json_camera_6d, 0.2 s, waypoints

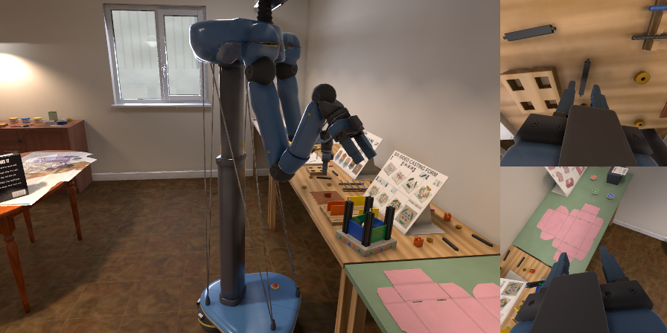R 331 -29 944, 47 84 -27, -74 21 -63, 60. L 471 26 2062, -1 95 32, -20 31 -93, 32. Base. Camera 1523, 1 -95 -31
{"right": {"position": [0.331, -0.029, 0.944], "rotation": [0.477, -0.499, -0.723, -0.745, 0.207, -0.634], "gripper": 0.060}, "left": {"position": [0.471, 0.026, 2.062], "rotation": [0.979, 0.075, -0.189, -0.203, 0.307, -0.930], "gripper": 0.032}, "base": [0.000, 0.000, 0.000]}

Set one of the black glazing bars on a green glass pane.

{"right": {"position": [0.331, -0.029, 0.944], "rotation": [0.477, -0.499, -0.723, -0.745, 0.207, -0.634], "gripper": 0.060}, "left": {"position": [0.472, 0.042, 2.067], "rotation": [0.979, 0.076, -0.189, -0.204, 0.306, -0.930], "gripper": 0.032}, "base": [0.000, 0.000, 0.000]}
